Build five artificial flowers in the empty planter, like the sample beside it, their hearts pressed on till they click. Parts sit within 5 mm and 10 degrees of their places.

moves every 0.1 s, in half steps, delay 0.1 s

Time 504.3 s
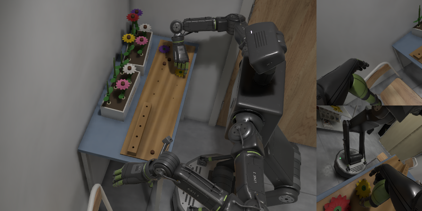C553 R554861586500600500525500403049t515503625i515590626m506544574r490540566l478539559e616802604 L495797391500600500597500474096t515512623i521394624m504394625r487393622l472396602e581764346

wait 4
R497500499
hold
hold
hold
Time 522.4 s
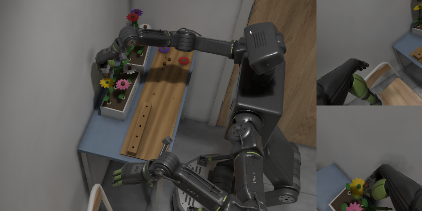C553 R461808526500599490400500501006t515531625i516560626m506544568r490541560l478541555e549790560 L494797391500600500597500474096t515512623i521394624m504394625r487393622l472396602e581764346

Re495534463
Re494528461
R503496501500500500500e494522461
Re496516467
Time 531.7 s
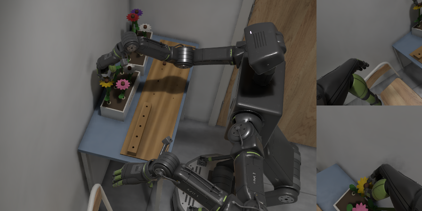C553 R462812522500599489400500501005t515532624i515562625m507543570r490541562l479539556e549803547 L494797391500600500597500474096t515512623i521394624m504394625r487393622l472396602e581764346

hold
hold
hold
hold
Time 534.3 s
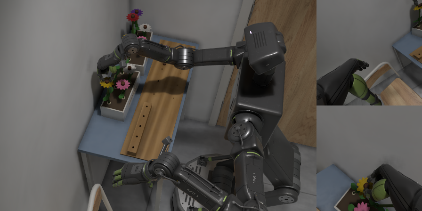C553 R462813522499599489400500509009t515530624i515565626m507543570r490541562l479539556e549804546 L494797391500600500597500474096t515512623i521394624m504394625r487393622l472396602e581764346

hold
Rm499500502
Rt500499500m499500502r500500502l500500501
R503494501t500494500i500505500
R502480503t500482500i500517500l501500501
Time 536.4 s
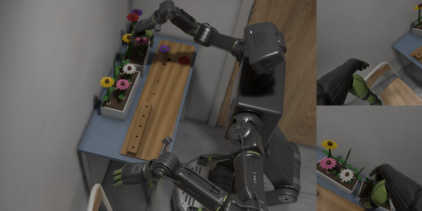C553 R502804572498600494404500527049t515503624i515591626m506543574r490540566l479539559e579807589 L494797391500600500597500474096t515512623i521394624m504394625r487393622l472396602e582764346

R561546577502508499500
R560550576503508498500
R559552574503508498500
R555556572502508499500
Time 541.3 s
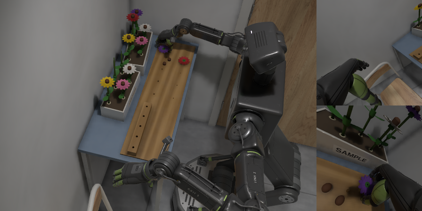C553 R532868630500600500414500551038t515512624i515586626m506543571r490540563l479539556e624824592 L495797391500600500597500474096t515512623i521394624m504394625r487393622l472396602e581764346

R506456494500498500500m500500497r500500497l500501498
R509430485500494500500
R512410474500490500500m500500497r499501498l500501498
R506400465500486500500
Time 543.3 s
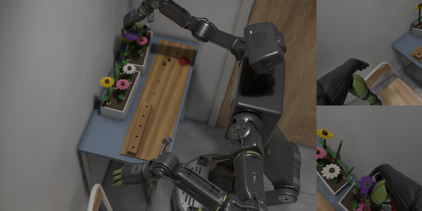C553 R485806585501600500400500497038t515512625i515586625m506544564r490542558l478541553e570799585 L494797391500600500597500474096t515512623i521394624m504394625r487393622l472396602e582764346

R467508474501492502500
R479506482
R487506487498496501500
R494502494
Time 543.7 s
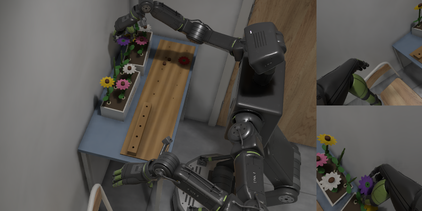C553 R478808579500600500400500492038t515512625i515586625m506544564r490542558l478541553e566798582 L494797391500600500597500474096t515512623i521394624m504394625r487393622l472396602e582764346

R498500497
hold
hold
hold
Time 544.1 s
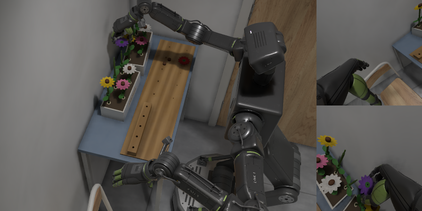C553 R477808578500600500400500491038t515512625i515586625m506544564r490542558l478541553e565798581 L494797391500600500597500474096t515512623i521394624m504394625r487393622l472396602e582764346

hold
hold
hold
hold
R504498502
hold
R504498502
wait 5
R501502487
R500504474
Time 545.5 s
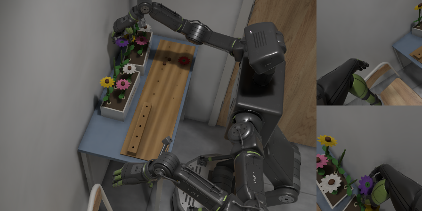C553 R477808578500600500400500491038t515512625i515586625m506544564r490542558l478541553e566798581 L494797391500600500597500474096t515512623i521394624m504394625r487393622l472396602e582764346

R500506467499500498500
R500506467
R502510473t502507499r500501499
R502512485
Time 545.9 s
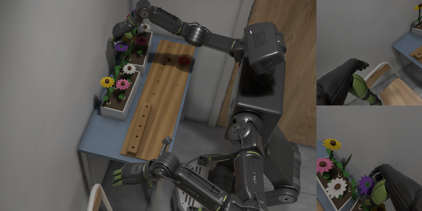C553 R477810571501600499400501491038t515512625i515586625m506544564r490542558l478541553e565799579 L494797390500600500597500474096t515512623i521394624m504394625r487393622l472396602e582764346

R502512496
R503508501
R503504501
hold
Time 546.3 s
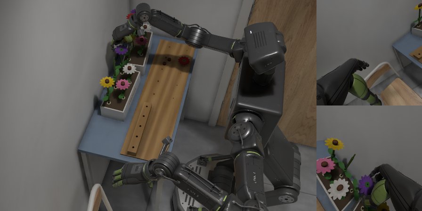C553 R477813570501600499400501491038t516512624i515586625m506544564r490542557l478541553e565801579 L494797391500600500597500474096t515512623i521394624m504394625r487393622l472396602e582764346

hold
Rt499506500
R502500503
R502508503
R504516502500502500500
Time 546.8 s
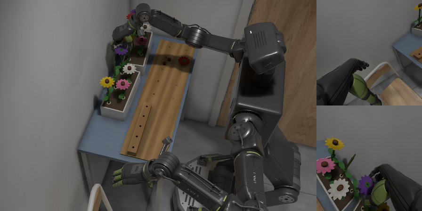C553 R477813570501600499400501491038t515512624i515586625m506544564r490542557l478541553e565802579 L494797391500600500597500474096t515512623i521394624m504394625r487393622l472396602e582764346

R503514501
R501510502500502500500t500505500i500495500
Rt500502500i500498500
Rt500499500i500501500
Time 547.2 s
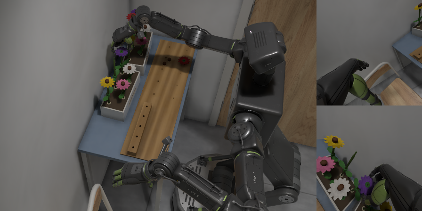C553 R477816570501600499400501492038t515512624i515586625m506544564r490542557l478541553e566803579 L494797391500600500597500474096t515512623i521394624m504394625r487393622l472396602e582764346

Rt500497500i500503500
Rt500495500i500505500
hold
Rt500495500i500501500m500499504r500498502l500499502
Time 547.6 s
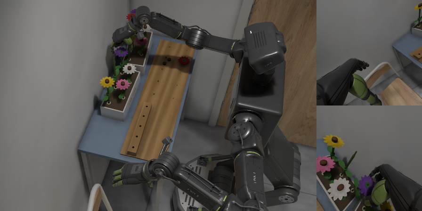C553 R476816570501600499400501493044t515508624i514590625m506544564r490542557l478541553e566803579 L494797391500600500597500474096t515512623i521394624m504394625r487393622l472396602e582764346

Rm500500506r500499504l500499504
Rm500500506
Rm500500505r500500502l500500503
Rm500500504r500500502
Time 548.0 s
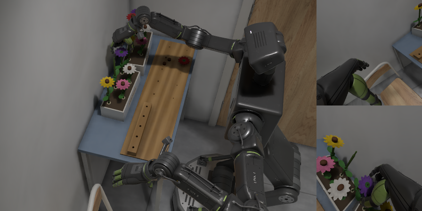C553 R476816570501600499400501493048t515504624i515590625m506544570r490541561l478540556e566803579 L494797391500600500597500474096t515512623i521394624m504394625r487393622l472396602e582764346

Rr500500502l500500502
Rr500500502
R503496501r500500502
R503480501r500500502
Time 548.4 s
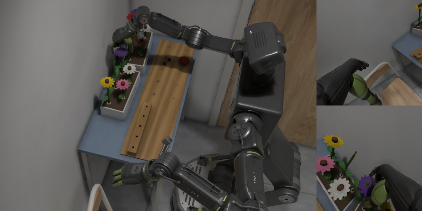C553 R476816570501600499400501493048t515504624i515590625m506544574r490541563l478540558e566803579 L494797391500600500597500474096t515512623i521394624m504394625r487393622l472396602e582764346

R506462501r500500502l501499501
R515454505
R531456508t500505500i500495500r500499502l501499501
R561474518500502500500t500511500i500489500r500499501
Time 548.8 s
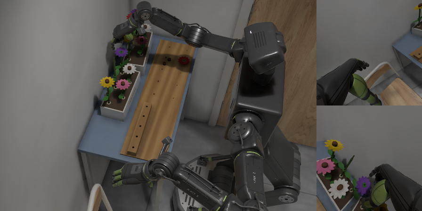C553 R478809570501600499400501493048t515504624i515590625m506544574r490541565l479539559e565801579 L494797390500600500597500474096t515512623i521394624m504394625r487393622l472396602e582764346

R587496525497502499500t500511500i500489500
R600516531496502500500t500510500i500489500
R599528532496504500500t500509500i500489500
R594540535494504499500t500509500i500494500
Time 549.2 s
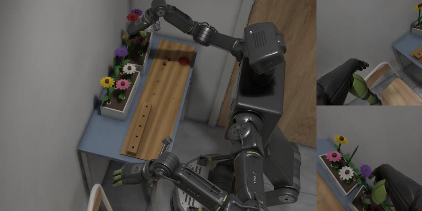C553 R496809575500600498400500494029t515516625i515577626m506544574r490540566l479539560e576805587 L494797391500600500597500474096t515512623i521394624m504394625r487393622l472396602e582764346

R589548538t500502500i500494500
R581556541496502498500t500503500i500497500
R575562543496502500500t501503499i501494499
R568568544496502500500t501513497i502487497m500500498r500501498l500500498
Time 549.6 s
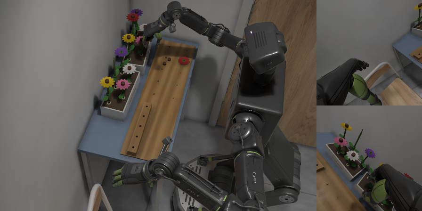C553 R514820583501600495400500496020t515522625i515570626m506544574r490540566l479539560e597813595 L494797391500600500597500474096t515512623i521394624m504394625r487393622l472396602e581764346

R562572546497502499500t500501500i500500499m500500501r500501500l501500500
R553578547497504499500i499504501r500500501l500500501
R549582547496504500500l500500501
R539582546
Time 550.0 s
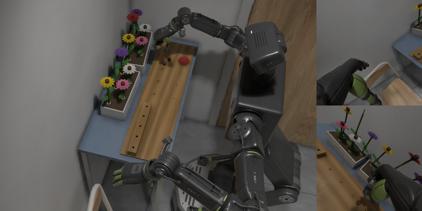C553 R526836593500600493400500498016t515525624i515568625m506544574r490540566l479539560e617817597 L495797391500600500597500474096t515512623i521394624m504394625r487393622l472396602e581764346

R531580544497502499500
R524572537497502499500
R517560530497502499500
R510546522
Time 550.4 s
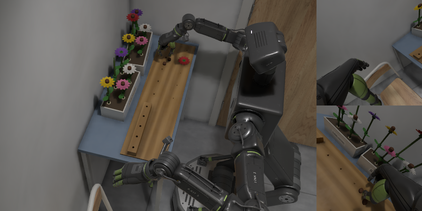C553 R532852601500600490400500500018t515524624i515569626m506544575r490540566l479539560e628820595 L495797391500600500597500474096t515512623i521394624m504394625r487393622l472396602e581764346

R506534517
R506524513
R504516510500502500500
R502508506
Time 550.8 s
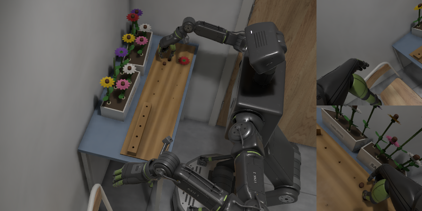C553 R533860605500599490400500500018t515524624i515569626m506544575r490540566l479539560e629822593 L495797391500600500597500474096t515512623i521394624m504394625r487393622l472396602e581764346

R502504503
hold
R500500500
hold
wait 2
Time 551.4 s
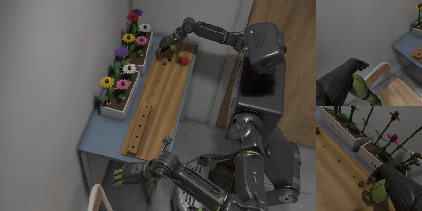C553 R534861606500599490400500501018t515524624i515569626m506544575r490540566l479539560e629823593 L495797391500600500597500474096t515512623i521394624m504394625r487393622l472396602e581764346

hold
hold
R499498498
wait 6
R495512492
R489526486498500501500
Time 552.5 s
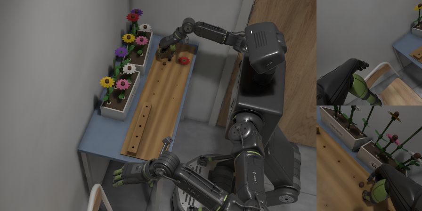C553 R533861606500599490400500501018t515524624i515569626m506544575r490540566l479539560e629823593 L495797391500600500597500474096t515512623i521394624m504394625r487393622l472396602e581764346

R490532488
R496528493t500506500i500494500
R500520496
R501512497i500494500
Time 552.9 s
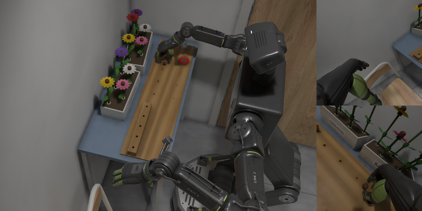C553 R531867603499599489400500501016t515525624i515569626m506544575r490540566l479539560e628826591 L495797391500600500597500474096t515512623i521394624m504394625r487393622l472396602e581764346

Rt500505500i500493500
Rt500504500i501494500
Rt500504500i501493500
R503502501499498498500t500503499i501494498m500500499r500500499
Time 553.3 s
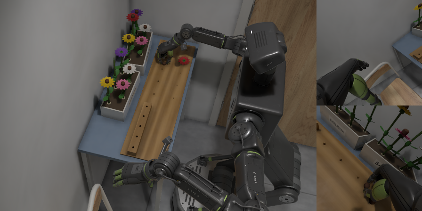C553 R531868603499599489400499501007t515531625i515562626m506544575r490540566l479539560e628826590 L495797391500600500597500474096t515512623i521394624m504394625r487393622l472396602e581764346

Rt500507498i501491497m500500497r500500497l500500498
Rl501500497
R500498500t501510497i501491497m500500497r500500497
R500482500i501491498m500500497r500500497l501501497
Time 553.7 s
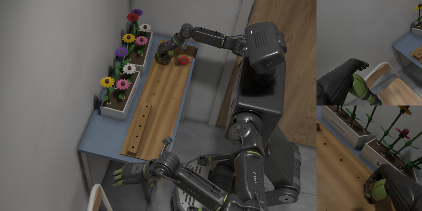C553 R531868603500599489400500500006t515531625i516560626m506544572r490540564l479539558e628826590 L495797391500600500597500474096t515512623i521394624m504394625r487393622l472396602e581764346

R498458501t501509498m500500497r500500497
R493426500t501508498i501492498m500500497r500500497l500500498
R491406496t501506499i501494498m500500497r500501498l500500498
R482398490l500501499
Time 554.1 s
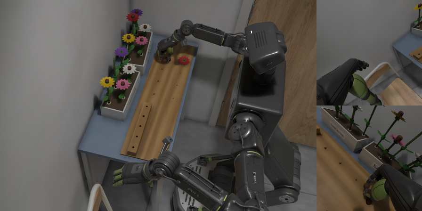C553 R531860603500599489400500500006t515531624i515560626m506544569r490540561l479540555e627824593 L495797391500600500597500474096t515512623i521394624m504394625r487393622l472396602e581764346

R471396485500502500500l500501500
R459400481m500499500
R453404478500500500500
R444410472
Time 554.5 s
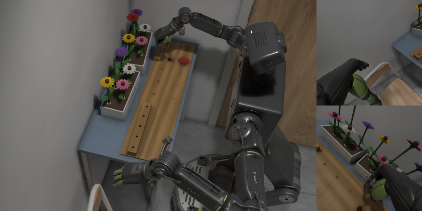C553 R525838600500599489400500501007t515531625i516560626m506544567r490541560l479541554e619817597 L495797391500600500597500474096t515512623i521394624m504394625r487393622l472396602e581764346

R439416468
R431422463
R428428461
R422436460
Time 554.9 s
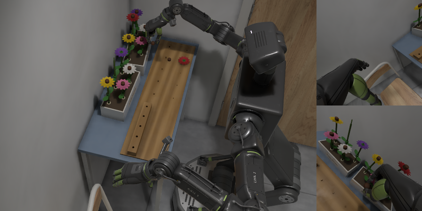C553 R510819592500599489400500501006t515531625i516560626m506544568r490541560l479541554e595810596 L494797391500600500597500474096t515512623i521394624m504394625r487393622l472396602e581764346

R420444456501500502500
R416452454
R419460455
R426474459
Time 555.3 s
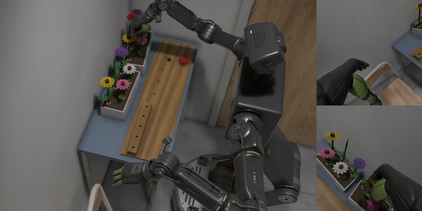C553 R494809584500599489400500501006t515531625i516560626m506544567r490541560l479541554e580804590 L494797391500600500597500474096t515512623i521394624m504394625r487393622l472396602e581764346

R438486466
R452496473t501508498
R465502482
R478508488t501507498
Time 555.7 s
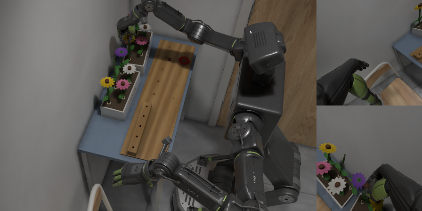C553 R480806576500599489400500501006t515531625i516560626m506544567r490541560l479541554e567798583 L494797390500600500597500474096t515512623i521394624m504394625r487393622l472396602e582764346

R488510493r499500501
R494508499
R498504501
hold
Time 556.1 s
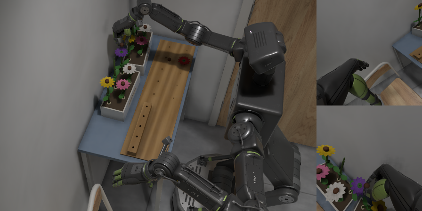C553 R476807574500599489400500501006t515531625i515560626m506544567r490541560l479541554e565798580 L494797391500600500597500474096t515512623i521394624m504394625r487393622l472396602e582764346

hold
R503498501
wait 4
R506498501
hold
R504498502
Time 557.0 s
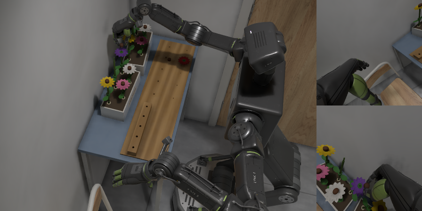C553 R476808574500599489400500501006t515531624i515560626m506544567r490541561l478541554e565799580 L494797391500600500597500474096t515512623i521394624m504394625r487393622l472396602e582764346

hold
hold
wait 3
R501506490501500497500
R500514478501500494500
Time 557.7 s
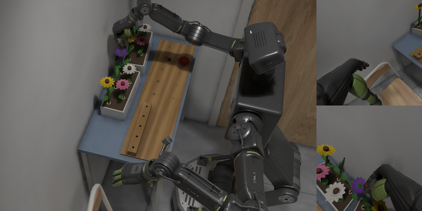C553 R476808574500599489400500501006t515531624i515560626m506544567r490541561l478541554e565799580 L494797391500600500597500474096t515512623i521394624m504394625r487393622l472396602e582764346

R499516479500500496500
R501514490
R503512498
R503510501500500500500
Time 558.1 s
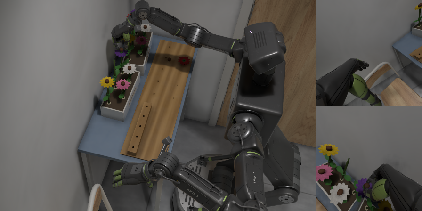C553 R476812570503599489400503501006t515531624i515560626m506544567r490541561l478541554e564800579 L494797390500600500597500474096t515512623i521394624m504394625r487393622l472396602e582764346

hold
hold
hold
R504500502t501511497i501490497m500500501
Rm500501500
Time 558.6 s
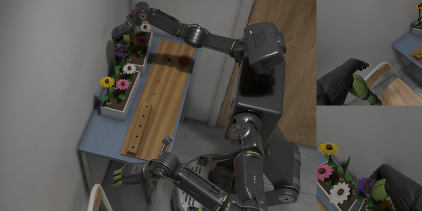C553 R476813570503599489400503501006t515531624i515560626m506544568r490541561l478541554e564801578 L494797391500600500597500474096t515512623i521394624m504394625r487393622l472396602e582764346

Rt500504499i500497499m500500499
Rt500498500i500501500m500500499
Rt500496500i500503500
Rt500494500i499505500
Rt500494500i499508499m500499503r500500502l500500502
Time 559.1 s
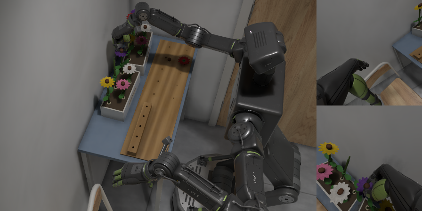C553 R476813570503599489400503501009t515529624i515562626m506544567r490541561l478541554e565801579 L494797391500600500597500474096t515512623i521394624m504394625r487393622l472396602e582764346

Rt500499500i500505500m500498504
Ri500502500r500501503
Rm500500502r500500502l500500502
R503490501501500502500m500500502r500500502
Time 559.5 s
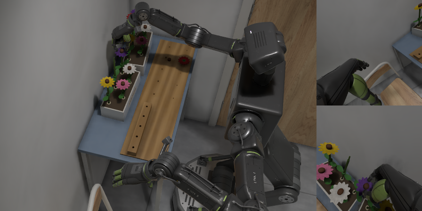C553 R476813570503599489400503501014t515526624i515568626m507542571r490541563l478541557e565801579 L494797391500600500597500474096t515512623i521394624m504394625r487393622l472396602e582764346

R503482501500500504500r500500502
R504482502500500504500m500501502r500500502
R506486501l501499501
R503492501501500502500r500499501
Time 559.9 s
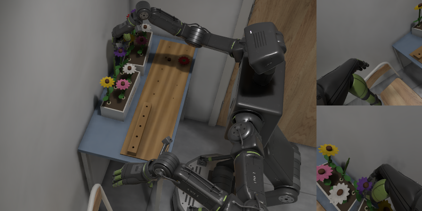C553 R476811570501599489400501501013t515526624i515568626m507542573r490541565l478541558e565800579 L494797391500600500597500474096t515512623i521394624m504394625r487393622l472396602e582764346

Rm500501501
R503498501l500499501
Rt500505500i501493500
hold
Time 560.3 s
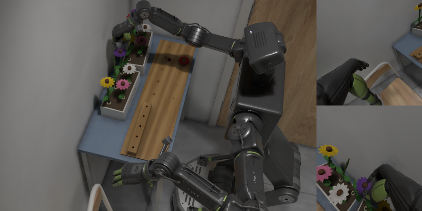C553 R476810570500599490400500501014t515526624i515568626m507543574r490540566l479539559e565800579 L494797391500600500597500474096t515512623i521394624m504394625r487393622l472396602e582764346

Rt500505500i501493500
Rt499504500i500493500
Rt499504500i500493500
Rt500504500i501493500
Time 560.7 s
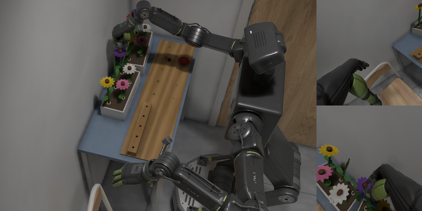C553 R476810570500599490400500501003t515533625i516558626m507544574r490540566l478539560e565800579 L494797391500600500597500474096t515512623i521394624m504394625r487393622l472396602e582764346

Rt500505500i501493499
Rt500505500
Rt500505500
R503506501t500505500
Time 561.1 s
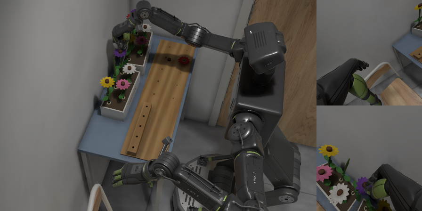C553 R476810570500599490400500501000t515537625i517551626m507544574r490540566l478539560e565800579 L494797391500600500597500474096t515512623i521394624m504394625r487393622l472396602e582764346

R503514501t501505498i501495498
R502518503t502517493i503483493m500500498r500500498l501501498
R502526503t501511496i502490496m500500497r500500497l501501497
R502530503t500506498i500497499m500500497
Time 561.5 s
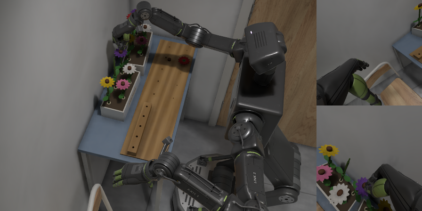C553 R476811570499599490400499501000t515539624i518548625m507544573r490540565l479539559e565801579 L495797390500600500597500474096t515512623i521394624m504394625r487393622l472396602e581764346

R504532502t501505499i500499500m500500497r500500497l501500498
Rt501506498m500500497r500500497l500500498
Rt501506498i500501500m500500497
R500532504t500505498i499504501m500500499r500501499
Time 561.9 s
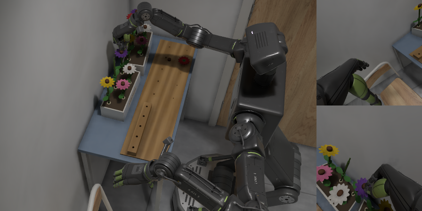C553 R476811569498599490400498501000t514536625i518546624m507544570r490540562l479540556e566802579 L495797390500600500597500474096t515512623i521394624m504394625r487393622l472396602e581764346

R502530503m500500502r500501501l500500501
R502520503t501507498i500505501l501500502
R502508503
R503500505t500502499i499509502m500500502r500500502
